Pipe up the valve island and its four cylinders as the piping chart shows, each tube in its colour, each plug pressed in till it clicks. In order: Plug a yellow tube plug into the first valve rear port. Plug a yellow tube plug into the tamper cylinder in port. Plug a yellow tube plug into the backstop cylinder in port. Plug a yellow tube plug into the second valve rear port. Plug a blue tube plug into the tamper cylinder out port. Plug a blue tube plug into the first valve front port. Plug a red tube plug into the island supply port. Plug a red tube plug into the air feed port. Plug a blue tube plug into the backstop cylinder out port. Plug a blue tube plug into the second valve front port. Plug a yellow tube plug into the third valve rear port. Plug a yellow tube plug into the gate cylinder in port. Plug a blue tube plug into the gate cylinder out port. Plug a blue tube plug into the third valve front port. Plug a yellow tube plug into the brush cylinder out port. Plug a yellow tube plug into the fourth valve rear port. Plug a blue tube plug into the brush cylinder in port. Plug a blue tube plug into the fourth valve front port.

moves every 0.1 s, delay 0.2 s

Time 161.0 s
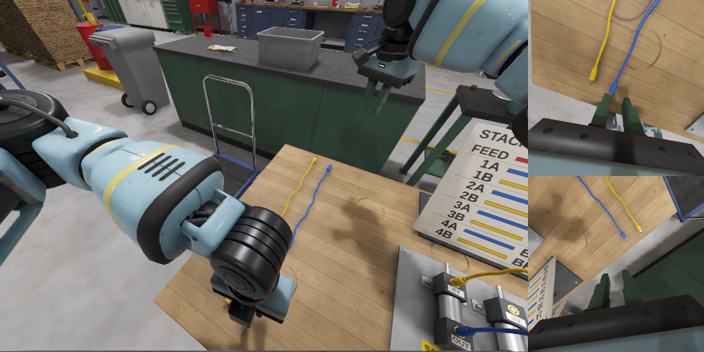C546 R574562373507599507446498584022e587521295 L496606268495600492593502464022e428535300 E500546

hold
R496507503502498497512 L497501501497501501512
R493515506504496494500 L494501502493501503500
R490522510506494491500 L492502503490502504500
R488526512507493490500 L491502503488503504500
R485529512508492489500 L490502503487502505500
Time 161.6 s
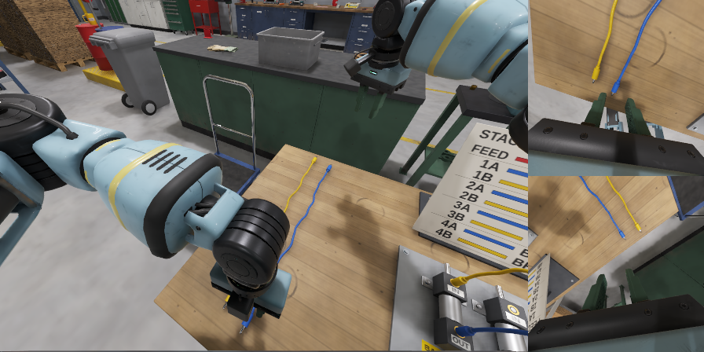C546 R572566375513598512443498582034e587522295 L494606269492599485593502463034e427536300 E500546

R485529512509491489500 L490502504486502506500
R485530512509491489500 L490502504486503506500
R486529512510492489500e493507503 L491501504487503506500
R485529511510491490500 L491501504487503506500
R485529511510491490500 L492501505487504506500
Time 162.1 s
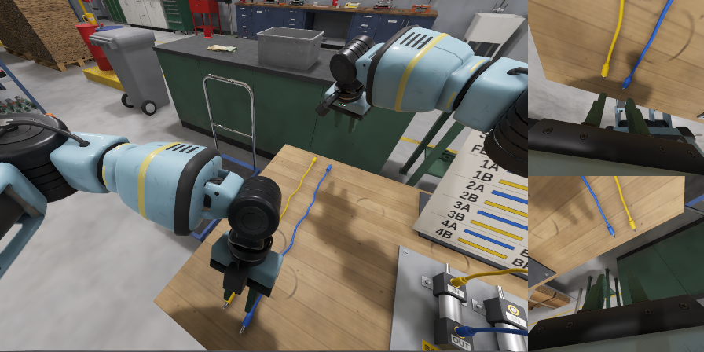C546 R565580381529592528431499573034e585528297 L489607270483592464591501458034e423542300 E500546

R485530511511491491500 L493501506487504506500
R485531511511491491500 L493502506487503507500
R486531510511491492500 L493504505488503507500
R486532509510492493500 L493507505490504506500
R489530508509493495500 L495510504492503505500
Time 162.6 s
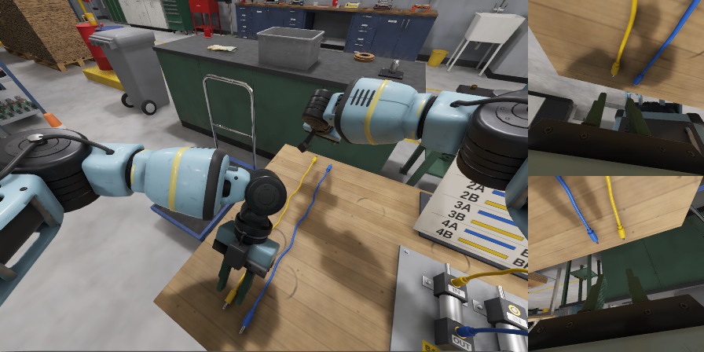C546 R555599388538575553419500558034e580535299 L485607274468575442588500452034e426548300 E500546

R492528506507495496500e489516502 L497513503493502504500e509509499
R496523504504497497500 L498514502496501503500
R498517502502499499500 L499512501
R500510500 L499508500
L500503500500501500500
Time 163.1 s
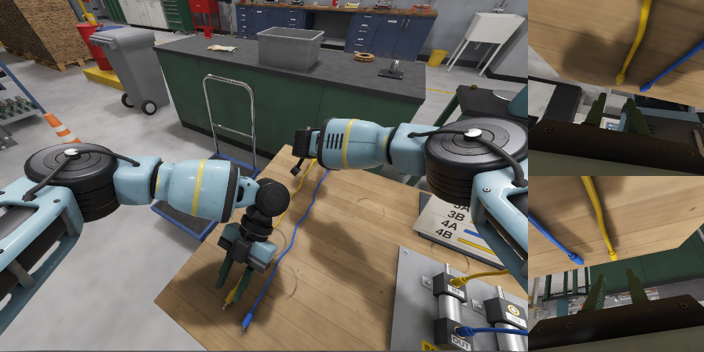C546 R551614391538565566413500550034e574545301 L482614275461564434586500449034e431554300 E500546

R500499500500499500500
L500500500500500500500
R500500500
R500501500500500500487 L500500500500500500488
R500505501 L501504500500499500500
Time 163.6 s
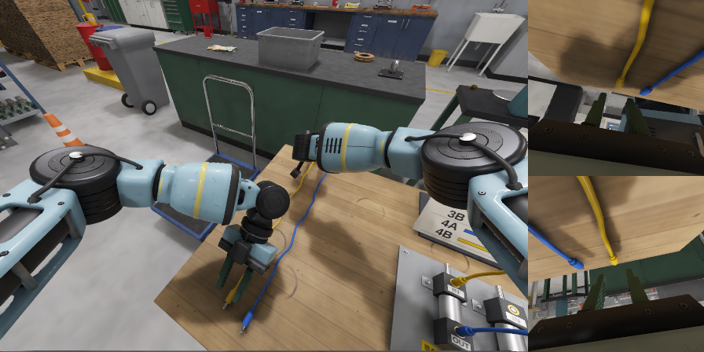C546 R551615391538564566413500550034e573547301 L482615276460564435585500448034e432556300 E500546

R500508502500501500500 L501508500
R500510502 L501510501500499500500
R501510502 L502510501500498500500
R501510501 L501510500
R500510500 L500510500
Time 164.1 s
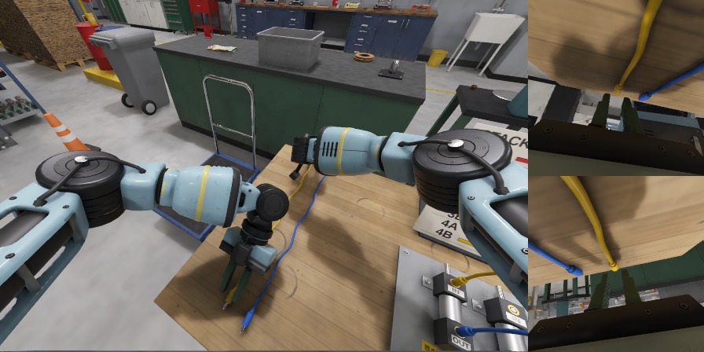C546 R551619392539564566414500550021e572549301 L483619276461564434586500450022e432558300 E500546

R500508500 L500507500
R500504500 L500504500
R500502500
hold
hold
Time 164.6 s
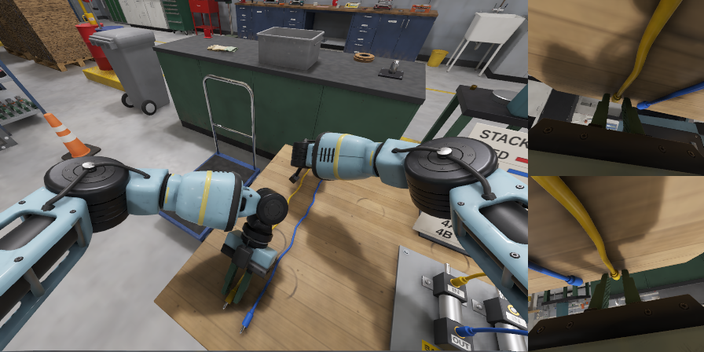C546 R551623392539564566414500550021e570553300 L483623276462564434587500450022e433560299 E500546

hold
R500500500500501500478 L500500500500500500478
hold
hold
hold
hold
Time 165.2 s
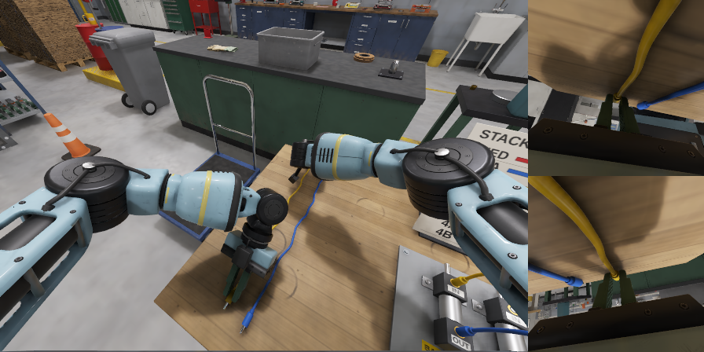C546 R551623392539564566414500551013e570553300 L483623276462564434587500450012e433560299 E500546

hold
R500487498 L501488502
R500474496 L501476504501501499500
R505468495497503502500e510475500 L497474509505506497500e496476504
R510469494493506504500 L493479513508511495500e498469504
R513469495491507505500 L491483516509513494500e497466503
R515471494491508506500 L490485517509513493500e493471501
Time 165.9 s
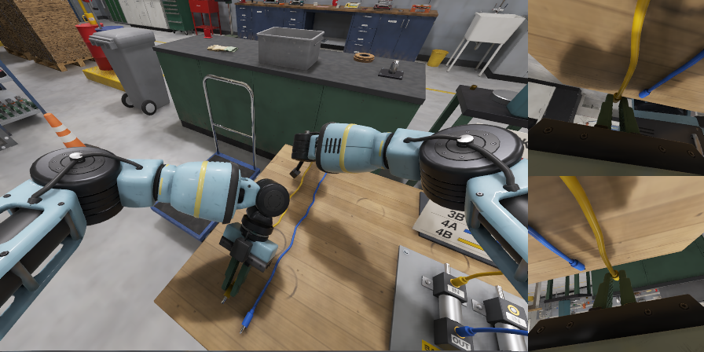C546 R552614391540566564415500553012e574546301 L483615278461567437585500447012e431554300 E500546

R515471495492508506500 L490485517509513492500
R514473495492508506500 L490486516509513492500
R514474494493508506500 L490487517508514492500
R514474492493508506500 L491488518507514492500
R514474490493508507500 L492488520507513491500
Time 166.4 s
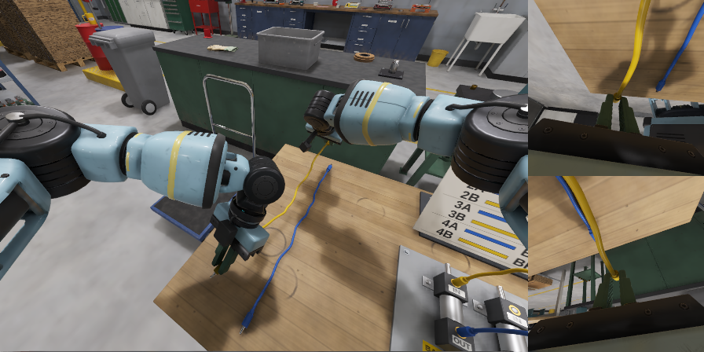C546 R560597388539579547423500564012e579536299 L477606287459582461569500427012e426539300 E500546

R512476488492508507500 L492488522507513490500
R512476487493508507500 L492489523506514490500
R511477486493508508500e509486495 L494490524505514490500
R511477484493508508500 L495490526505514490500
R511478483493508508500 L495489527505514490500
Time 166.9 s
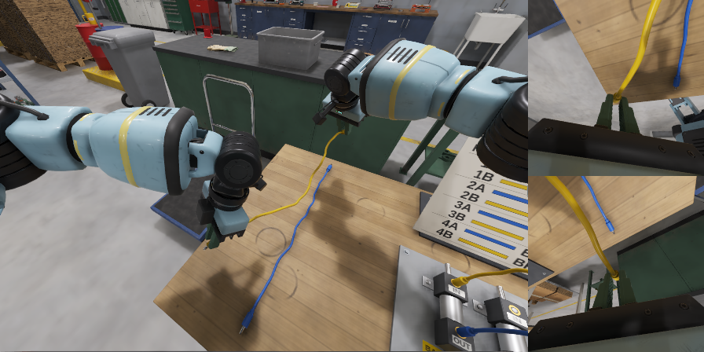C546 R566585383535588531433500574012e584530298 L473600297466592481550500413012e415533298 E500546

R510479481494508508500 L495490528504514489500
R510478481494508508500 L495490528503514489500e482497492
R510479480494508509500 L496491529502514490500
R509479479494508509500 L497491530502514490500
R508482479495507508500 L497493528501513490500e487509495
